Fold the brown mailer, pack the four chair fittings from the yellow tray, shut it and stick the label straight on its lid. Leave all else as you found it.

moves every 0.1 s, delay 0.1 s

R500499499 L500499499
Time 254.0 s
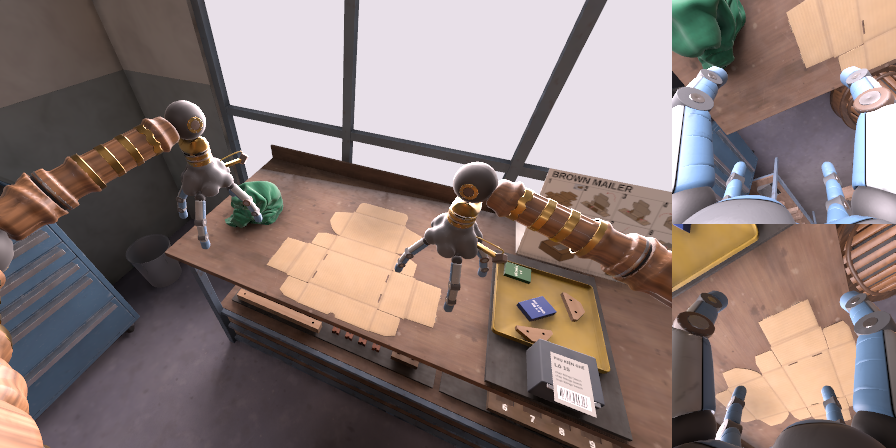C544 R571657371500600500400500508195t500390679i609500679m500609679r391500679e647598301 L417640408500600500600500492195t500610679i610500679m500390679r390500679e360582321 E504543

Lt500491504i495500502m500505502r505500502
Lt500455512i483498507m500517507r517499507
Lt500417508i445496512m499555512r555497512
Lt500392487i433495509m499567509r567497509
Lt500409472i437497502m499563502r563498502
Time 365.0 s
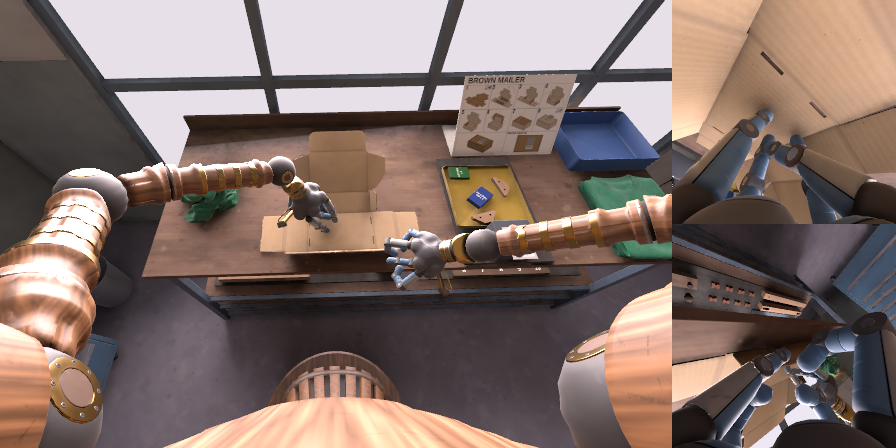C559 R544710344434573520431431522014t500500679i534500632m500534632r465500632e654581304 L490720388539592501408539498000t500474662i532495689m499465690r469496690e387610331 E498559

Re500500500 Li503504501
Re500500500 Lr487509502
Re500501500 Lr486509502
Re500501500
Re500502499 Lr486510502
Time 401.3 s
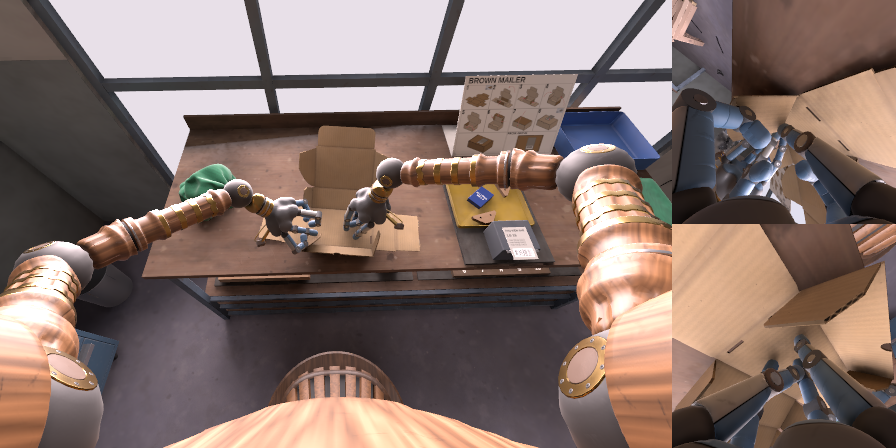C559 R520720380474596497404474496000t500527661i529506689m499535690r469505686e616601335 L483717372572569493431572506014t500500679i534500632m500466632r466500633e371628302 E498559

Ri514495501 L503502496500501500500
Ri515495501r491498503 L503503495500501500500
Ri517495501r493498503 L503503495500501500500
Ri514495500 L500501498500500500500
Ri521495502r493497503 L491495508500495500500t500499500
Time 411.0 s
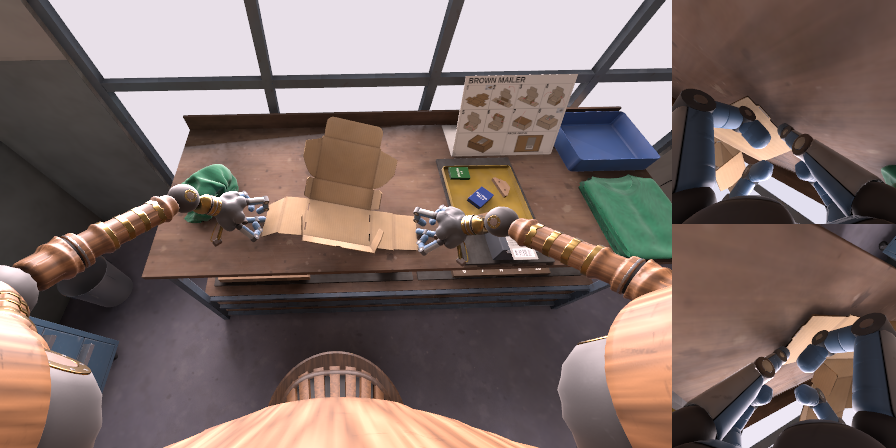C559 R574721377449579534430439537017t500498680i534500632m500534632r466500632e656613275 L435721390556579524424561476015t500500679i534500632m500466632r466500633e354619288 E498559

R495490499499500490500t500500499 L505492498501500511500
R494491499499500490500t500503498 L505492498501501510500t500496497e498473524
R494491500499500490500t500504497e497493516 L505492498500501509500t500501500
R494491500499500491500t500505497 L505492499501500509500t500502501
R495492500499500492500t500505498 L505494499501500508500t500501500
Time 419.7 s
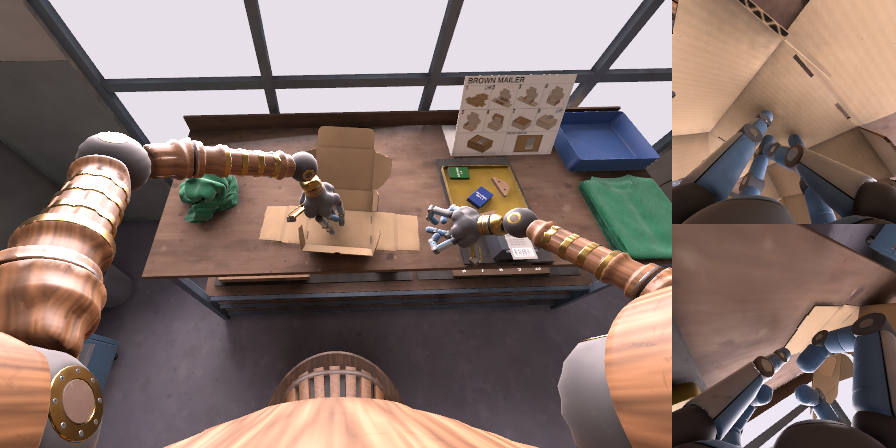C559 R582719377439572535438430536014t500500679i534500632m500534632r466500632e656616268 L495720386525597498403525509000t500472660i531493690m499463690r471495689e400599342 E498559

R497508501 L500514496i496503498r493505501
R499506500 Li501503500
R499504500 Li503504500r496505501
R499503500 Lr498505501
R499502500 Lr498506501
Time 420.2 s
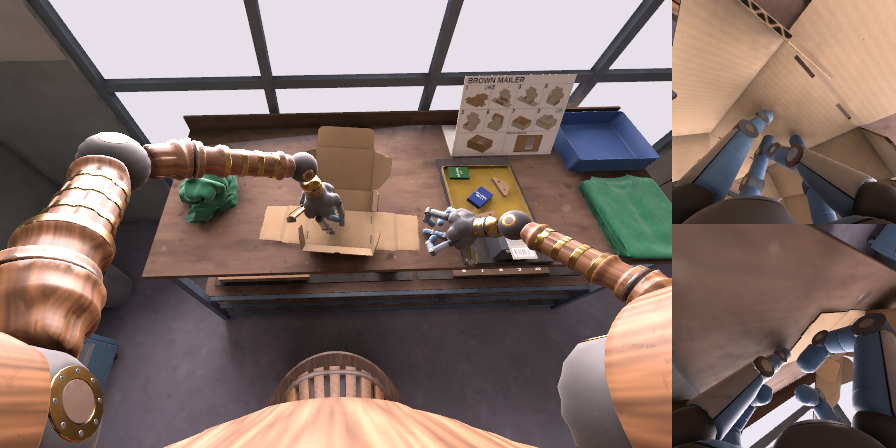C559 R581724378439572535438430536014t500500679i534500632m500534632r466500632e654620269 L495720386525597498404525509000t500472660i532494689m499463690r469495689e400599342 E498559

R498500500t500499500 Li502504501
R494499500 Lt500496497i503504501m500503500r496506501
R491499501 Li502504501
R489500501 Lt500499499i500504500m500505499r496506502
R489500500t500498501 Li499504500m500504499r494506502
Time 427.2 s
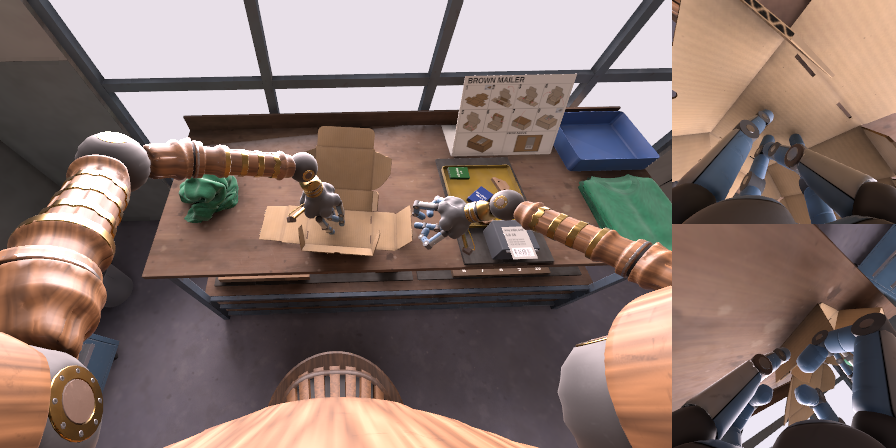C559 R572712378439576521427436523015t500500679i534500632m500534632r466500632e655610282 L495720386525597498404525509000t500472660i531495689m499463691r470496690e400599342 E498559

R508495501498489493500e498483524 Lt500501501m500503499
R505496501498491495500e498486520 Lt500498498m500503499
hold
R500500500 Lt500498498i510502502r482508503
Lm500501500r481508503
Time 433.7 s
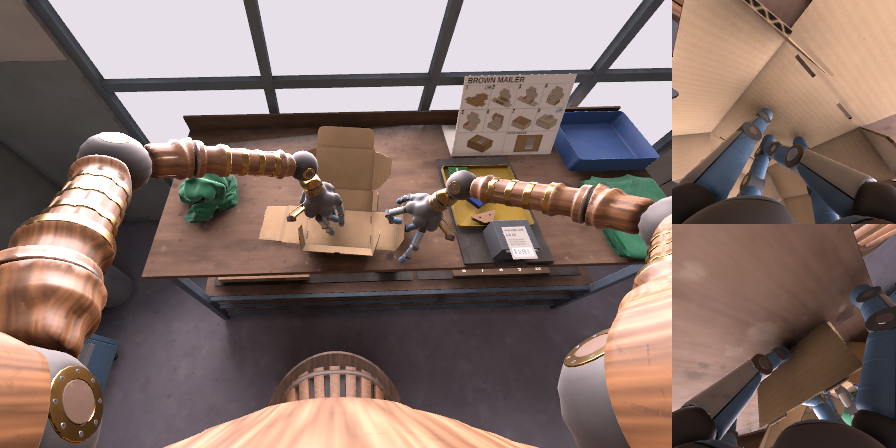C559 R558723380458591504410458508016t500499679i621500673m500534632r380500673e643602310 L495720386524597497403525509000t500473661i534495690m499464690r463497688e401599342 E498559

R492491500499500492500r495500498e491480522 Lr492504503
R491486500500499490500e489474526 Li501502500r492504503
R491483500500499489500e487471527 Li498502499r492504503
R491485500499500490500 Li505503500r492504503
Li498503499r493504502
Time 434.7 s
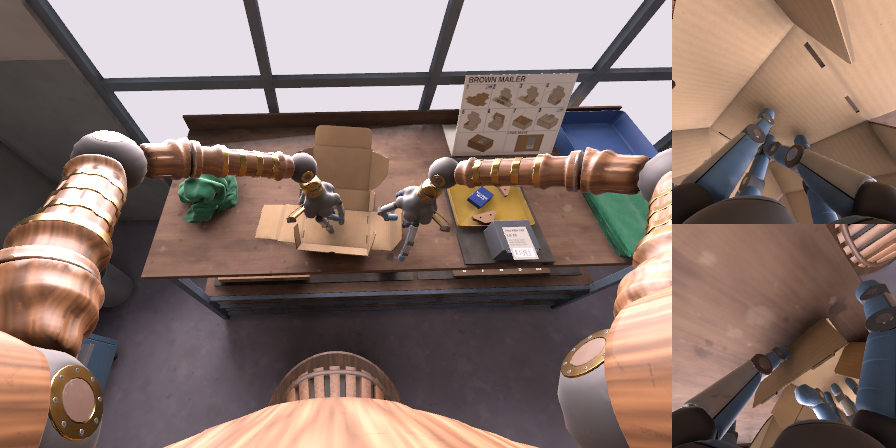C559 R556716379476597502403476508016t500498680i625500671m500534632r375500671e638588321 L495719386525597500404525509000t500473661i533497690m499465690r461500691e399598340 E498559

Li505498500r505497499
Lt500496497i503498500m500502500
R497496499500500497500 L500505497i502498499m500503499r505498499
R492490500500500493500 L500511495499500500500t500499499i504498500r503499499
R488486501499500489500 L500514494498500500500i506498501r501499500
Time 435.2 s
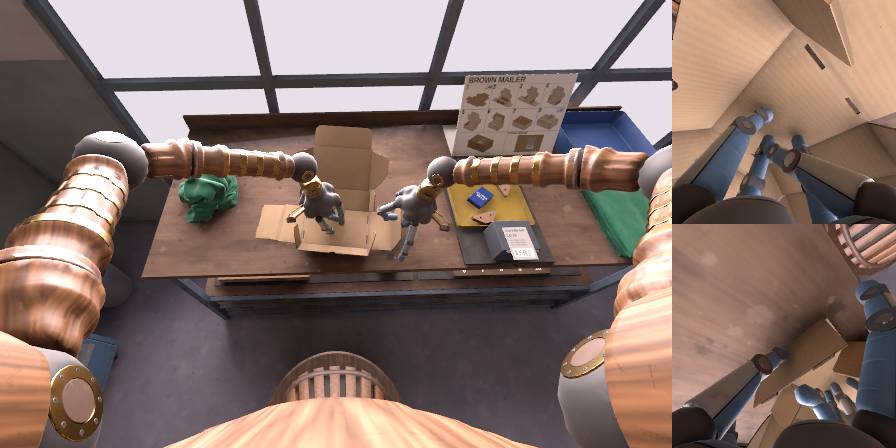C559 R554714379481598502402481508016t500498680i625500671m500534632r375500671e635585325 L495720386525597499403525509000t500472660i534496688m499464690r466496690e399599341 E498559

R485485500498500487500 L500514494t500499499i509498502m500502499r501500500
R484485501499500486500 L501514494t500498498r502501499
R484487502499500486500e463485530 Lt500499498i508500502r503503499
R485489502499500487500e462486528 Lt500498498i508500503m500506499
R487491501499500489500 Lt500499499r504504499
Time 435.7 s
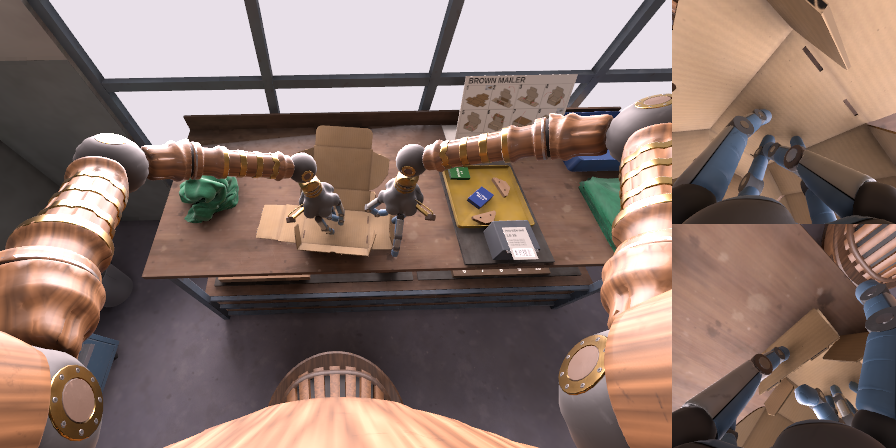C559 R548707380505600500401505509016t500498680i625500671m500534632r375500671e620576340 L495720386525597499404525509000t500472660i533494689m499465690r465494690e400599341 E498559

R496491500499499496500 Lt500501501i505501502m500506499
R510491498500499506500 Lt500499499i500501500m500502500r505505499
R522491497501500512500 Lt500500499i501501501r506505499
R525491497501500515500 Lt500500499r506506498
R525491498501500516500 Lt500499499i501502501r507506498
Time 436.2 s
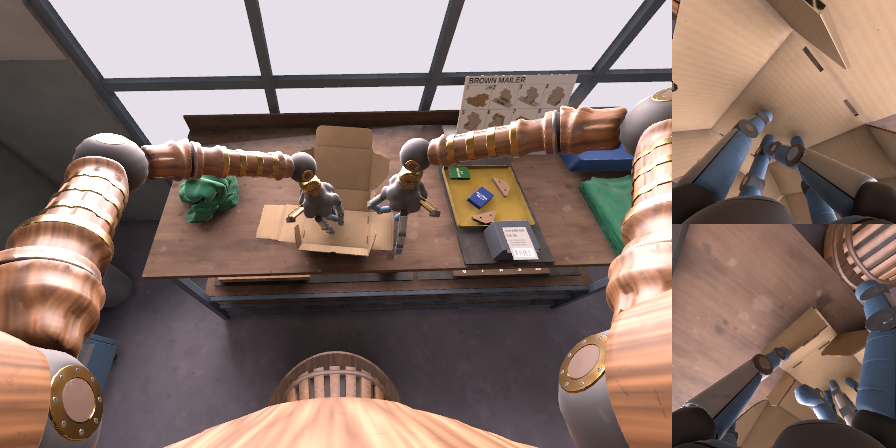C559 R553702380495600500400495508015t500499679i625500671m500534632r375500671e631574332 L495720386525597499404525509000t500474661i531494690m499465690r464495690e400599341 E498559

R525490498501500517500e543507459 Li503501501r508506498
R525490498501500518500e541511455 Li505501501r508506498
R526490498501500519500e538517452 Li504500501
R520492498501501515500e526516463 Li502500500r509506498
R509496500501501507500e511510482 Li504500500
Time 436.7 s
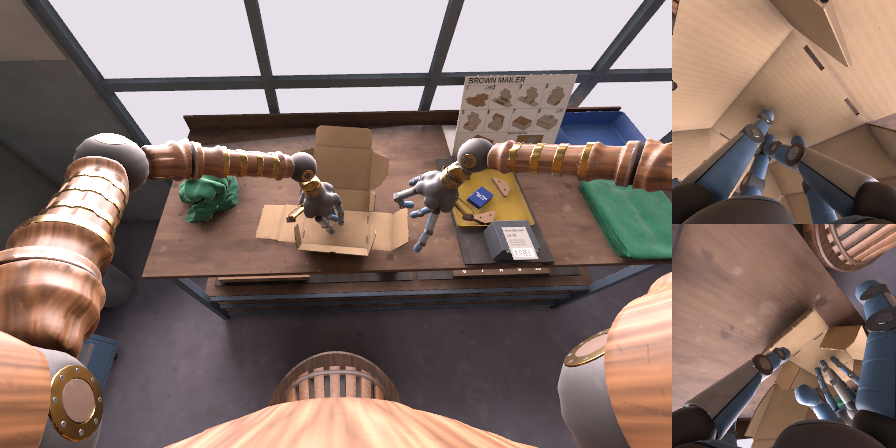C559 R565696379464593503407464508015t500500679i625500671m500534632r375500671e651579309 L495719386525597499404525509000t500473661i531495690m499465690r464496690e399599341 E498559

Re501505497 Li505500500
R498500500
Lr511506498
L501514494499500501500i501500500m500502499r512506498
Lr512506497
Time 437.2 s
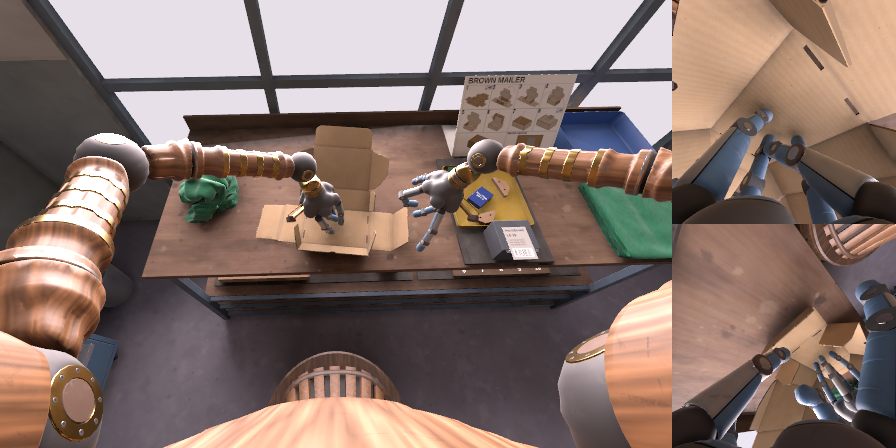C559 R566696379463593503408463508015t500500679i625500671m500534632r375500671e652580308 L495720386525597499404525509000t500473661i533495689m499465690r466496690e400599341 E498559

R500499499 Lr511506497
R500499499 Lr512506496
Li500499500r512506497
Lr513506496
Lr514507496
R500503500500500501500 Lt500498499m500502500
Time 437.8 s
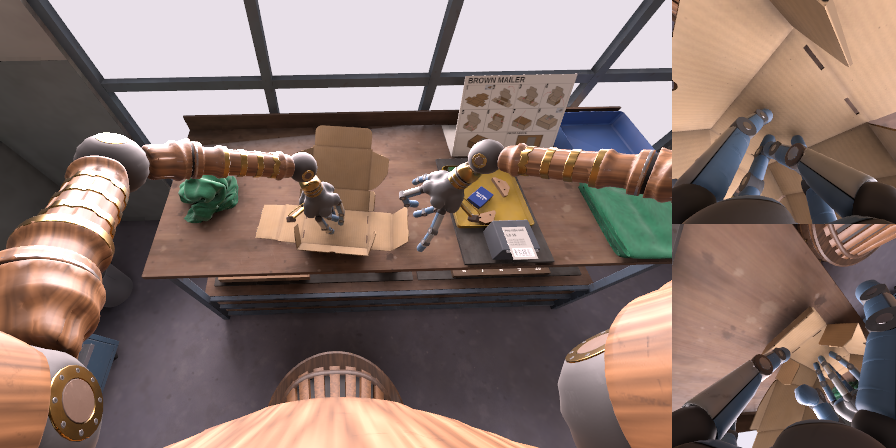C559 R566696379463593503407463508015t500500679i625500671m500534632r375500671e652580307 L495720386525597499404525509000t500473661i533495689m499465690r466496690e400599341 E498559

R501518499500500504500 Lr513507497
R502535498501501508500e499538487 L501514495t500499499i500499501
R503543498501501509500 Lt500498498m500502500
R502539498501501508500 Lr510507497
R494516498500501500500 Li503499501m500503500
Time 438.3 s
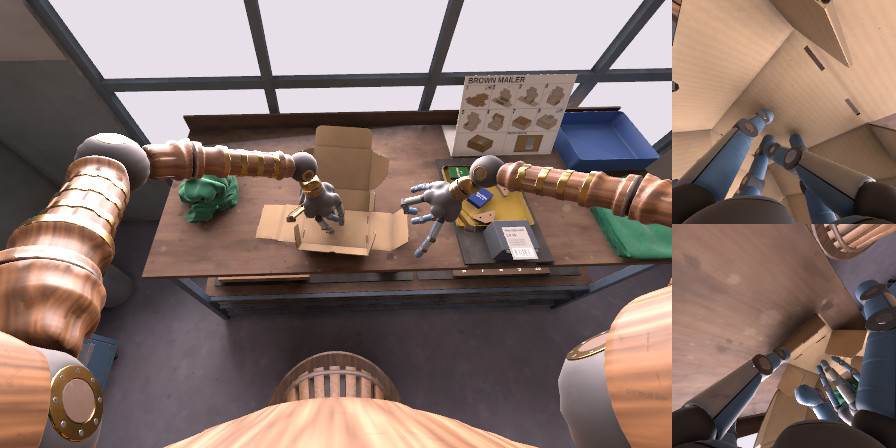C559 R567711378453588504412452508015t500500679i625500671m500534632r375500671e651599300 L495720386525597498404525509000t500472661i531495689m499463690r471497689e400599341 E498559

R485493500500501492500 Lm500505499
R479485502499500487500e486464539 Li504498501
R479491502499500487500e480468542 Li505498501m500504499r505505498
R485503501499500492500 Li506498501m500504499
R492513500 Li506498501r503505499
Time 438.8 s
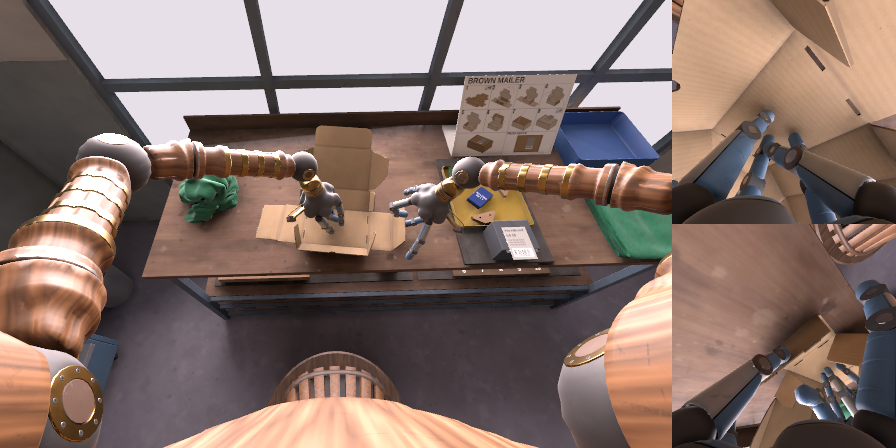C559 R560710379465594503407465509015t500500679i625500671m500534632r375500671e646588313 L495720386525597497404525509000t500472661i530495689m499464690r473497688e400600341 E498559

R496518500 Li506498501r502506499
R495518500 Li506498501m500503499
R494518500 Lt500499498i507498501r501506500
R494517500501500500500 Lr500505500
R495512500501500504500 Lt500500499i508498502m500501500
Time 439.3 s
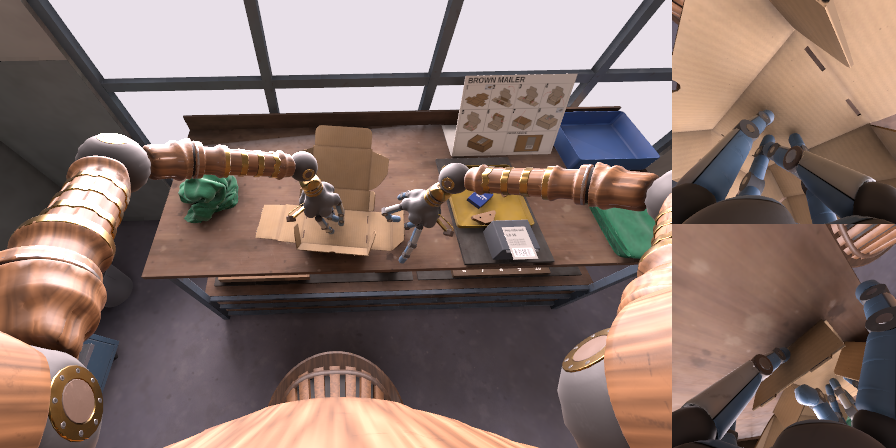C559 R556720379467594503406467509015t500500679i625500671m500534632r375500671e641596317 L495720386524597497404525509000t500472660i530495689m499464690r473497688e400599341 E498559

R496506501501500508500e503517488 Lt500498498i506498502
R494502501501500508500e503515488 Li507498502
R492501500501500506500e500512493 Li509498502r498505501
Lm500503499r497505501
hold
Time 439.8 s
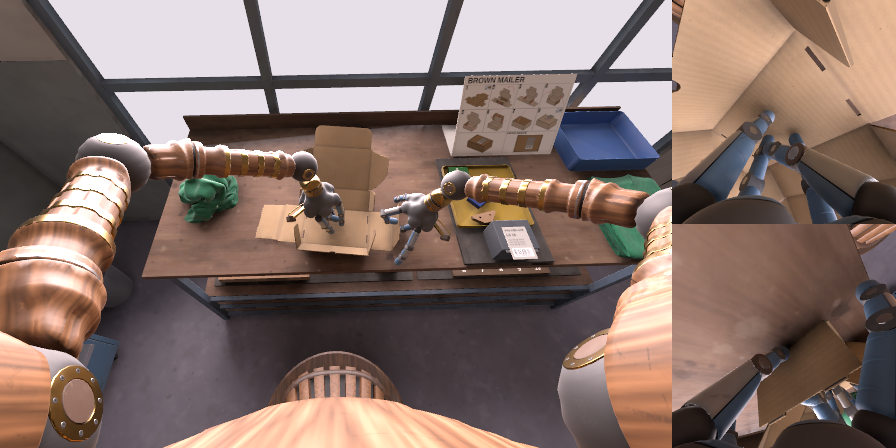C559 R554723380457590504410457509017t500498680i625500671m500534632r375500671e642601312 L495720386524597497403524509000t500472660i529496689m499463690r472497688e400599342 E498559

R495501500500500501500 Li510497502r496504501
Li514496502
Li515496502r495504502
Li513496502
R494501500500500499500 Lt500497498i512497502r492504502
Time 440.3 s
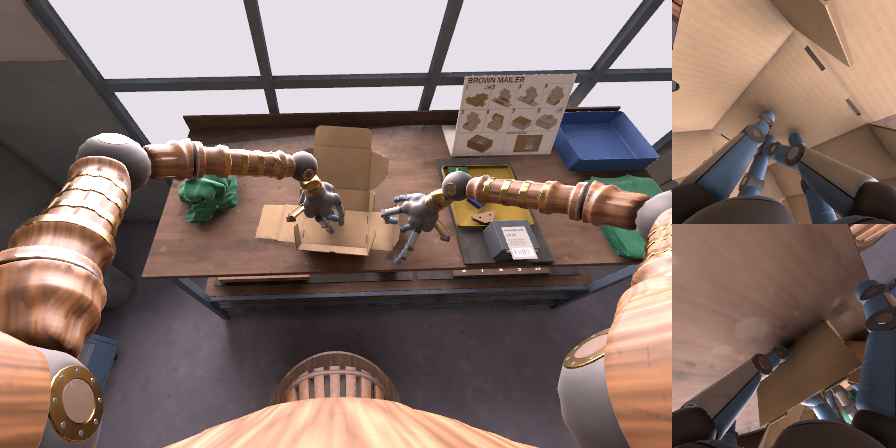C559 R554723379456590504411456509017t500498680i625500671m500534632r375500671e642602311 L495720386524597498403524509000t500472660i530495690m499465690r474497688e400599342 E498559

R494501500500500498500 Lr494504502
R493497500500500495500 Li513497501r493504502
R491492500499500493500 Lt500499499r491504502
R490487500499499491500 Lt500499499i513498501m500506499r492504502
R491483500499499489500e484473528 Li514498501r488504502
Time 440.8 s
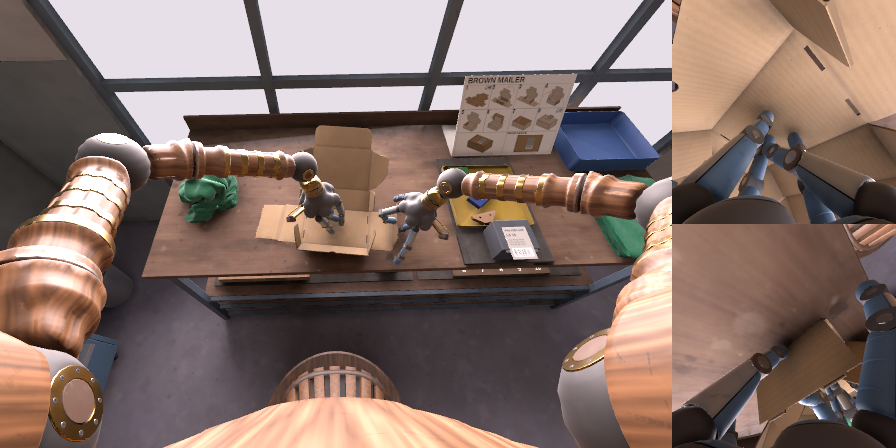C559 R553720379465593503407465509021t500494682i625500671m500534632r375500671e639594319 L495720386524597498403524509000t500471660i529493689m499464690r475497689e400599341 E498559

R489481500499500487500e478470533 Li515499501m500502500r487504502
R486481500499500485500 Li515499501r486504502
R485482501498500485500 Lt500499499i516500501r485504503
R484482501498500486500 Li517500501r484504503
R482485501499499486500t500507496 Li519500501r484504502
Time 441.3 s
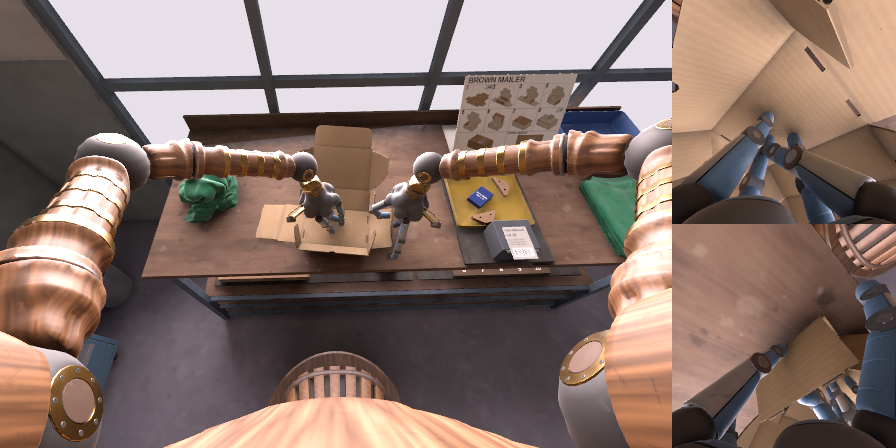C559 R549711380490599501401490510021t500493682i625500671m500534632r375500671e626579335 L495720386524597497404525509000t500472660i530493689m499463690r474496689e400599341 E498559

R482488501499499486500 Li516500500r483504502
R483491501499500488500 Li517501501r482504502
R487492500499500492500 Lt500499499i515501502r480504502
R501492499500500501500e503493499 Li513502503r479504502
R515491498501500510500e531496482
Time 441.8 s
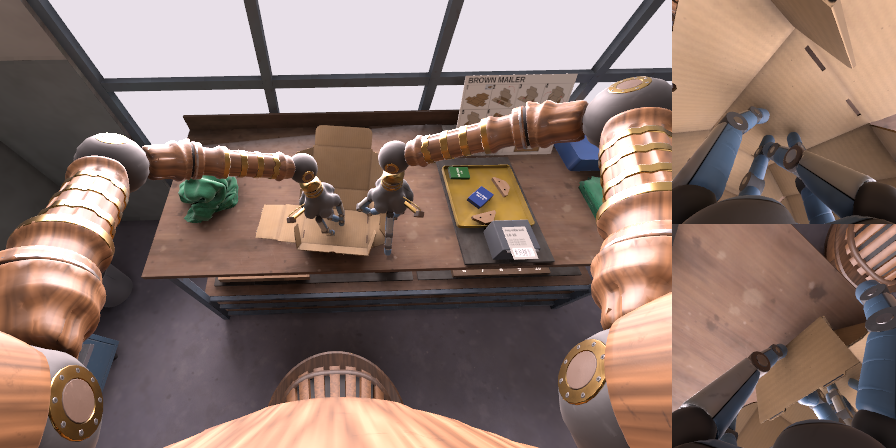C559 R544705380509600499401509509020t500495681i625500671m500535632r375500671e615574343 L496720386525597500404525509000t500472660i539493687m499463690r475497688e400599341 E498559

R524490497501500515500e547497470 Li509503503r477504502
R525490497501500516500e548502465 Li509504504r474505503
R524490498501500516500e546505462 Li509504504r480505504
R515494498501500511500 Li510504504
Li510504504
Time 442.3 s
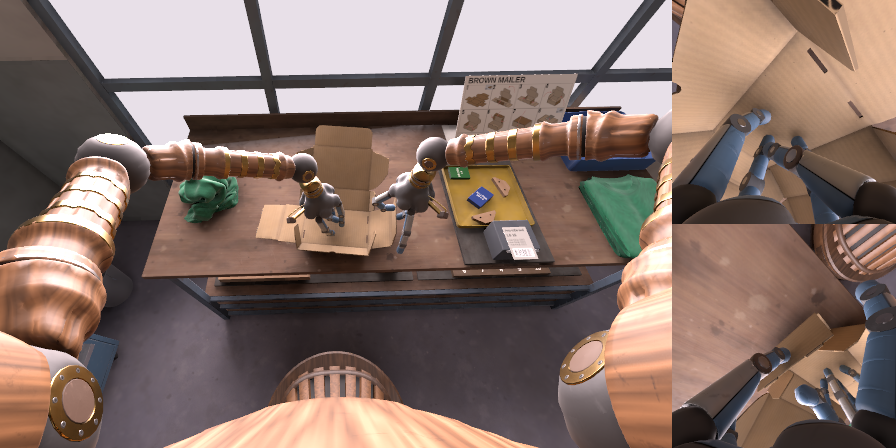C559 R555699379483599502402483510015t500500678i625500671m500534632r375500671e638574326 L495720385525597497404525509000t500472660i534493688m499463690r466497686e400599341 E498559

Lr485503504
R498500500 L498500500500500500500i510504503r485503505
L499501500i510504503r486503505
hold
Li497499500r491502502
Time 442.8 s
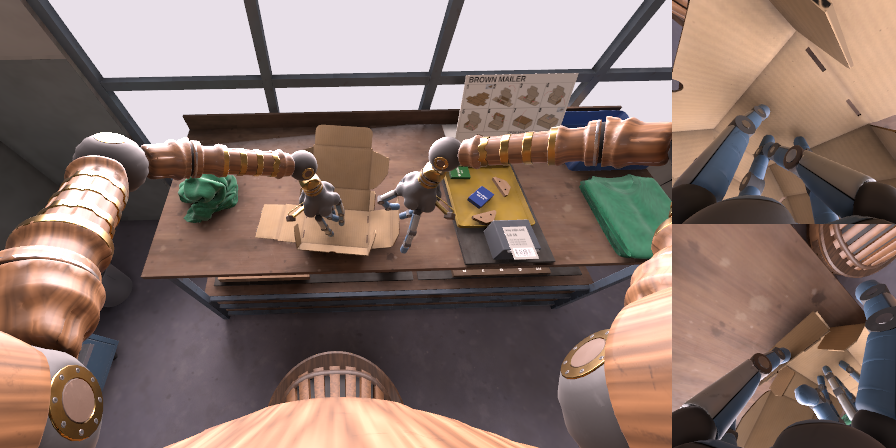C559 R555699378482598502402482509014t500500678i625500671m500534632r375500671e638573325 L495718385525597497404525509000t500472660i541497691m499463690r462498690e400599340 E498559

Lr492501502
Li497498500r494501501
R503499500500500502500 L500508498i497498499r491500501
R509497500501500506500 L501514497i498498500r494500501
R517494498501500511500 L502516497i497498499r492500501
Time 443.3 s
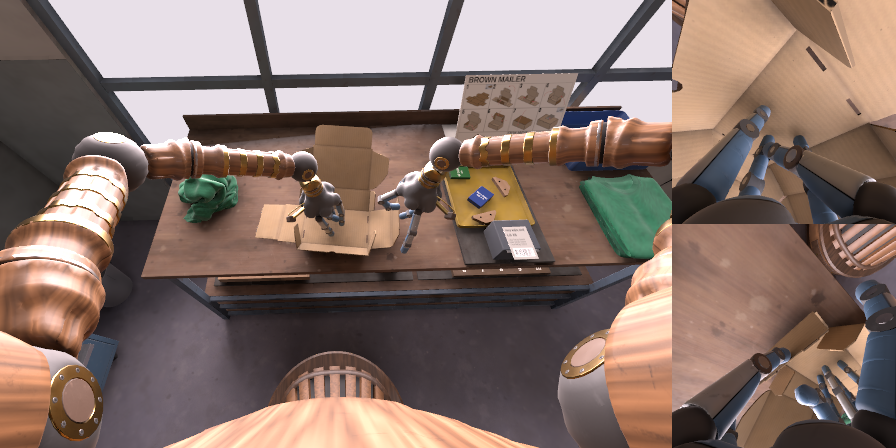C559 R556699379479598502403479509014t500500678i625500671m500534632r375500671e642574322 L496719385525597498404525509000t500472660i539495691m499463690r462498690e400599341 E498559

R523492497501500515500 L502516497500500501500i494499499
R518494499501500512500 Li495500499r494501501
R508498501501500506500e509505487 L503515497i493500498r494502501
Re501500499 Lr495501501
Li492499498r496501501
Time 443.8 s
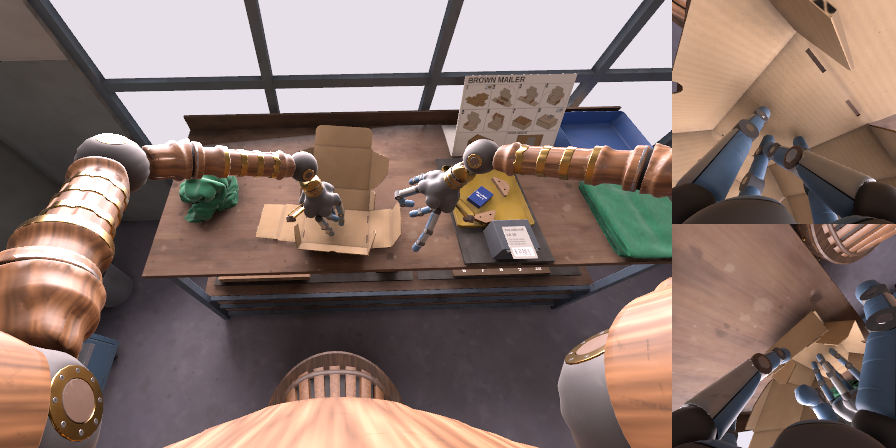C559 R563696379462593504408462508014t500500678i625500671m500534632r375500671e650579310 L495719386524597498403524509000t500472660i538495691m499463690r461497690e399599342 E498559

Li488499497r497501501
Li488500497r498501501
R502504501500500502500 Li487500497r500501501
R506518507501500509500 Li489502497r501501500
R508531512501501516500 Li492502498
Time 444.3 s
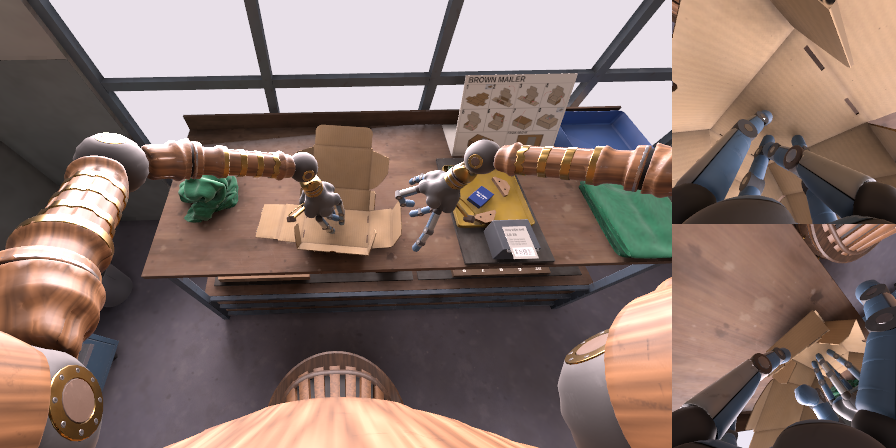C559 R563697379460591504409459508014t500500678i625500671m500534632r375500671e652585307 L496719386524597501403524509000t500472660i529493689m499463690r466497690e400599341 E498559

R509537514501501519500 Li494502499r500501500
R506538514502500518500e486563479 Li496502499r499500500
R497539511503501516500e478556489 Li500502500r499500500
R488537510502501512500e473550495 Lr499499500
R482526506501501506500e478532502 Li502502501r499499500
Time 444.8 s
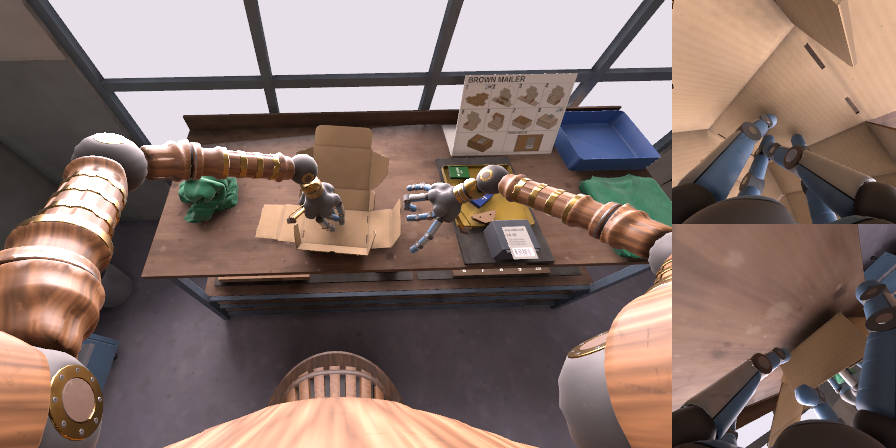C559 R564717386432573506427432508014t500500678i625500671m500534632r375500671e643618297 L495719387524597502403524509000t500472660i524494687m499463690r467498690e399599341 E498559

R479511504501501502500e486513508 Li504502501r500499500
R478503504e490505512 Li505502502r500499500
R479501504500499500500e490503513 Li506503502
R479497505498498500500 Li507503502
R480493506496497501500 Li507503502r500498500
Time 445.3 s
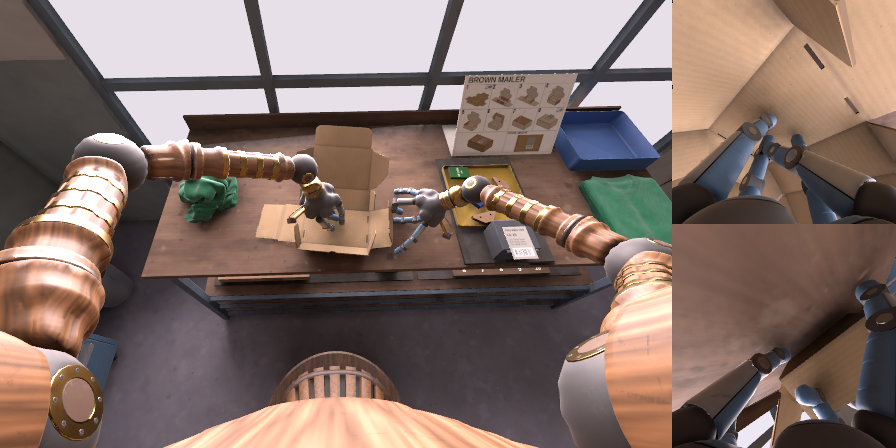C559 R554722389429570506430429507014t500500678i625500671m500534632r375500671e638622300 L495719387525597502403524509000t500472660i523494687m499463690r467497690e399599341 E498559

R485487505494494501500 Li508503502
R488483503491491501500 Li511503503r500498500
R487481504491491501500 Li512503503
R486484503493492500500e481489529 Li514504503r500498500
R491490501496495500500 Li515504504r500498500
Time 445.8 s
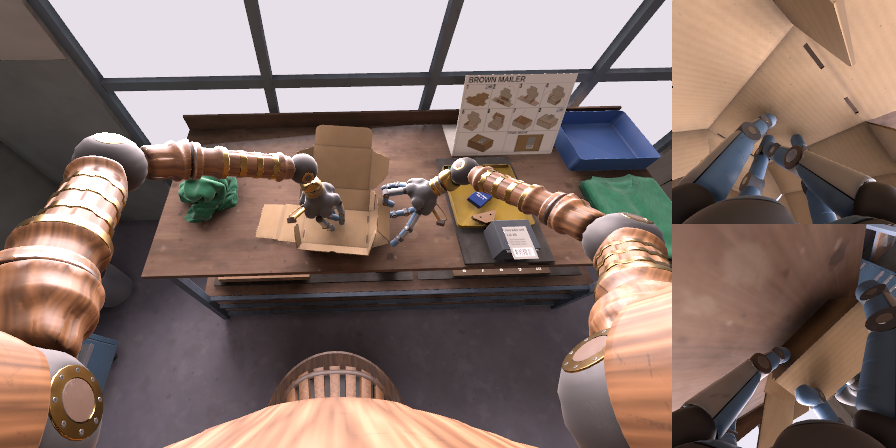C559 R545714391428568487431428507015t500499679i625500671m500534632r375500671e629617315 L495719387525597502403524509000t500472660i524494687m499463690r468497690e399599341 E498559

Li516504504
Li517504504
Li516505504
Li518505504
Rt500481508 Li519505504r500498500
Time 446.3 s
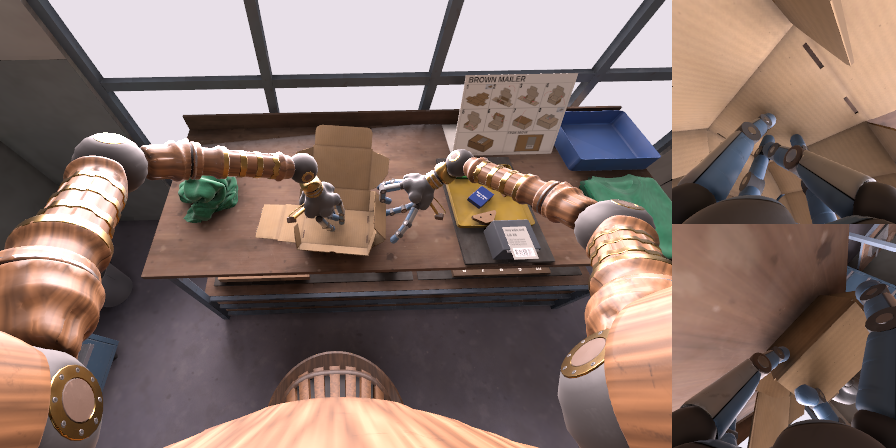C559 R544713391428568483431428507016t500498679i625500671m500534632r375500671e628617316 L495719387525597501403524509000t500472660i524494688m499463690r468497690e399599341 E498559

Rt500469511 Li518505504
Rt500486505 Li521506504
Rt500486503 Li522506504
Rt500485502 Li523506504
Rt500485502
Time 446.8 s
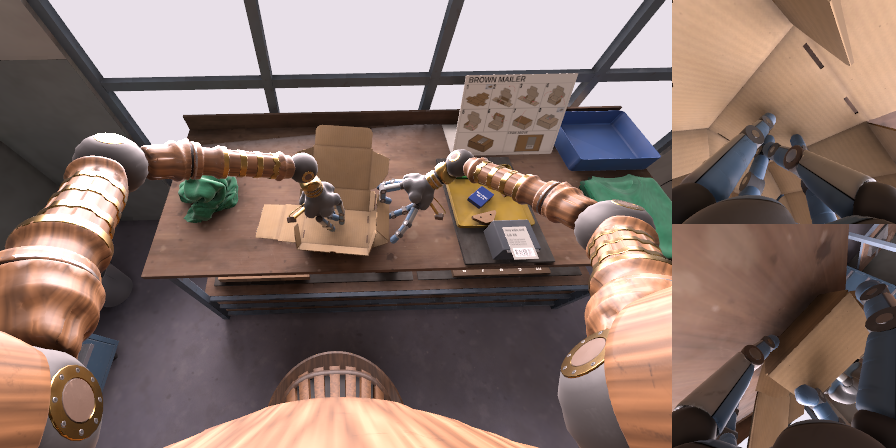C559 R544713391428568483431428507041t500473688i625500671m500534632r375500671e628617316 L495719387525597501403524508000t500472660i525494688m499463690r468497690e399599341 E498559

Rt500485501 Li524507503
Rt500485501
Rt500485500 Li525507503r499497500
Rt500485500 Li526507503
Rt500486499 Li527507503
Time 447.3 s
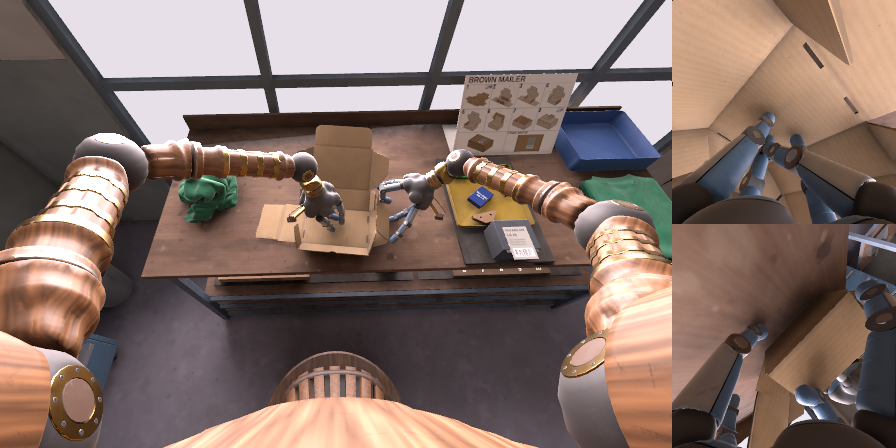C559 R544712391428567483431428507062t500452690i625500671m500534632r375500671e628617316 L495719387525597501403524508000t500472660i527494689m499463690r468497690e400599341 E498559

Rt500486499 Li527508503
Rt500486499 Li528508502
R498502500t500486499 Li528508502
R490503501500500500500t500486498 Li526508502
R482504501t500486498 Li522508501
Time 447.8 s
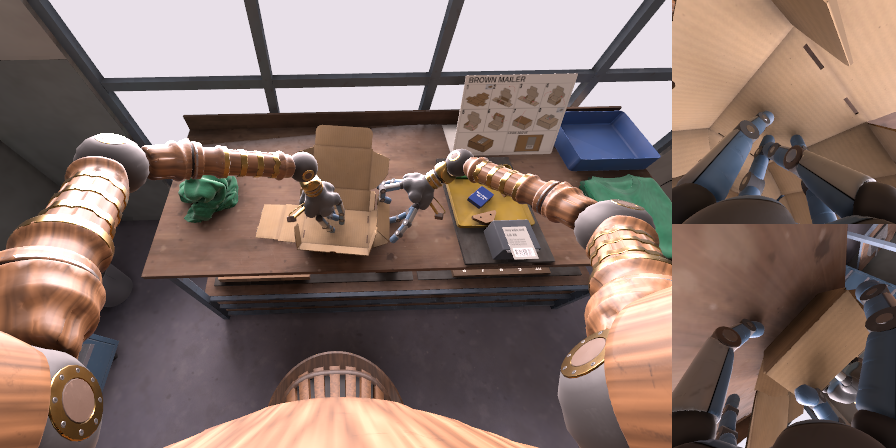C559 R543712391428567483431428507069t500446686i625500671m500534632r375500671e628617317 L495719387525597500403524508000t500472660i533494688m499463690r468496690e400599341 E498559

R476505499t500486498 Li523508502
R475504495t500487498e491504505 Li520507502
R480504488t500493498i498500501e498502500 Li517506503
R485504482501501500500t500500498i495500502e505503493 Li516506504
R490503477e510504488 Li514506504
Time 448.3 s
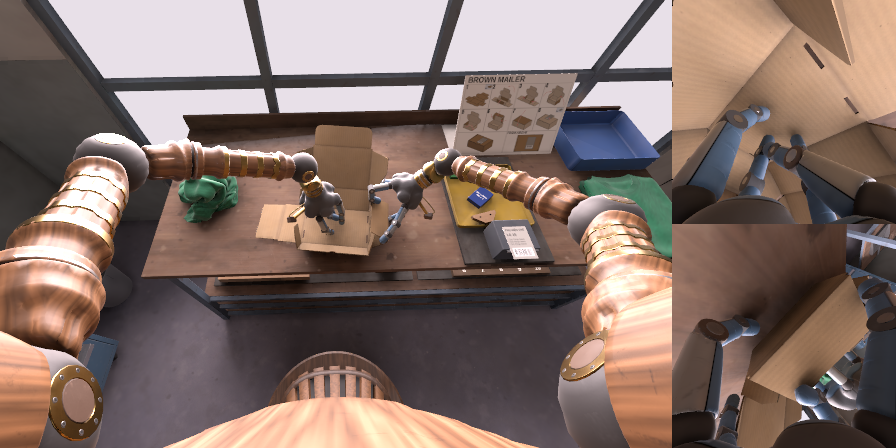C559 R534712389429569483430429507074t500441681i626500671m500534631r375500671e627616318 L496719387525597501403524508000t500472660i539496687m499463690r468497689e400599341 E498559

R494501475501501500500t500500499i499500500r500501501 Li514506504
R496501475t500498499i502500499r503501503 Li513506504
R495501475501500499500t500499499r511502507 L501514494
R494501476503502498500r516503510e513496489 Li511505504r499500501
R491501478506504498500r518504511e515494487 Lr498502501
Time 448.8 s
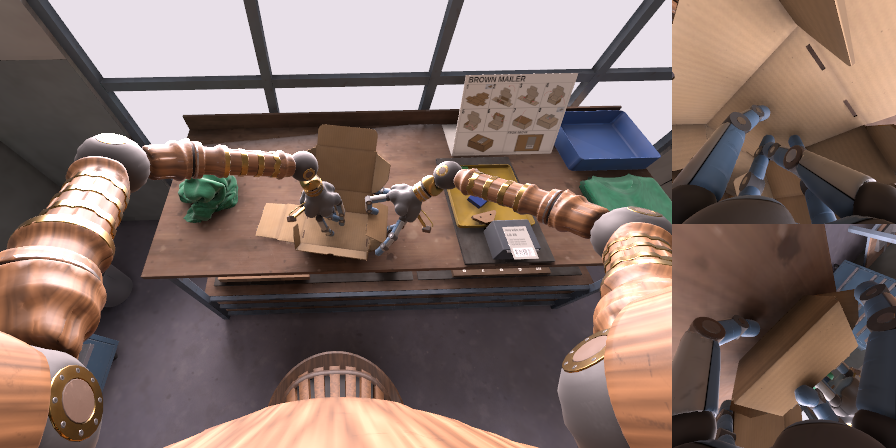C559 R532712379430570488429430508074t500441679i624500671m500534631r363498664e634616311 L495719385524597497403524509000t500472660i540497689m499463690r470493689e400600341 E498559

R488502484509507498500e514494487 Li509503502r497503501
R485502491512508498500e511493491 Li508502501r495504501
R485501498513507498500t500498499r512510507e506491499 Li505502501r495504501
R487500504511505499500r507513504e501493504 Li501501500r494505501
R491499512506499500500t500497499r502515501e493502508 Li498500500r493506501
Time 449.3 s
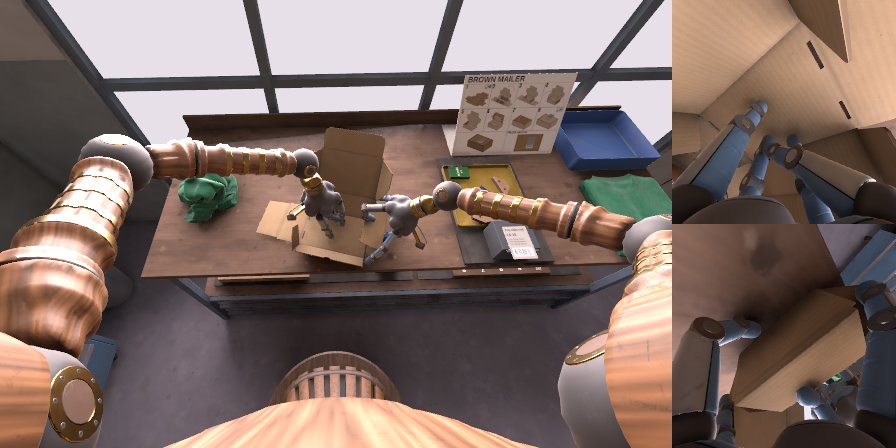C559 R529713376432572512429431512073t500443678i627499669m500536630r372490669e642610306 L495719385524597494403525509000t500472660i546498692m499463690r473493689e401600341 E498559

R493498518502495500500i494503504r497516499 Li491500499r492507502
R494499513502495499500t500497499i491504505r494514497 Li492499499r492506501
Li492499498r492505501
Ri496501502r506504504 Li491499498r492504501
R497500501i496499503r507502504 Li491499498
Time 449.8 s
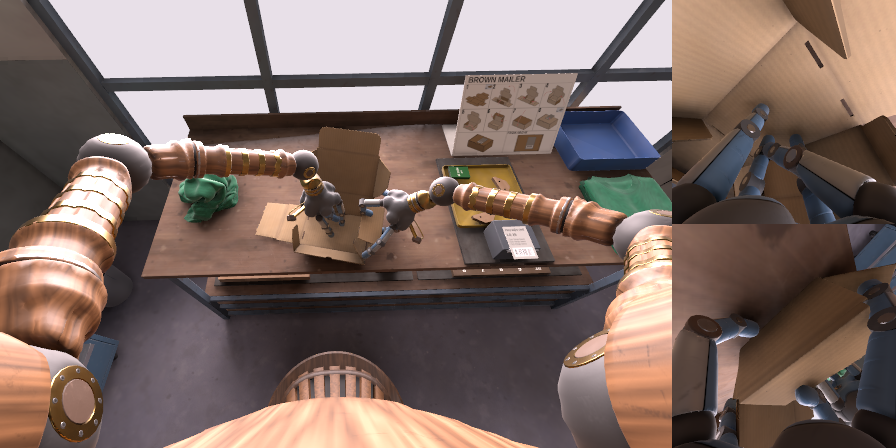C559 R528713381431572510428431509075t500440676i626501670m500534631r367504667e639612308 L496719385524597495403524509000t500472660i541496692m499463690r468496690e401600342 E498559

Ri496497503r508502505 Li493499499r493505500
Ri494496504r508503505 Li491499498r493505500
Ri492497504r509503505 Li490498498r492505500
Ri490498505r510503505 Li489498498r491505500
Li487498497r489504500
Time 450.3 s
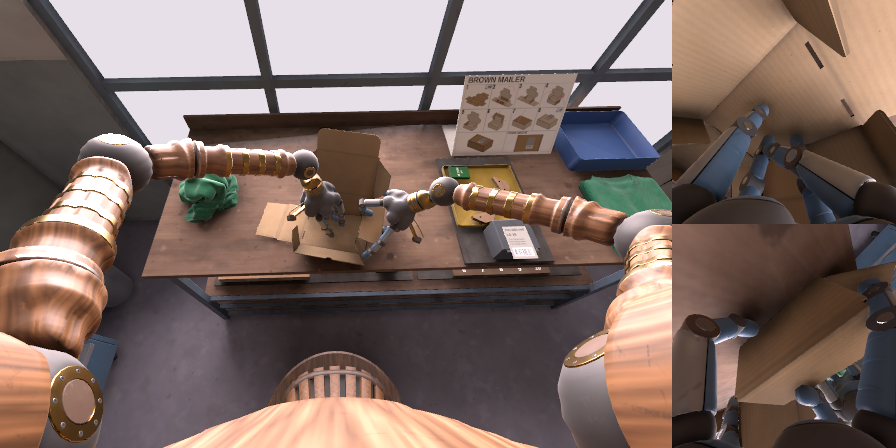C559 R528713382432572510428431509075t500439676i626498670m500534632r375505672e639612309 L496719386524597497403524509000t500472660i539494691m499463690r469496690e400600342 E498559

Li487500497r490504499
hold
Li488501497
Rt500507498i512500492r495500497 Li488501497
Rt500509498i514500491r492500495 Li488501496r496505502
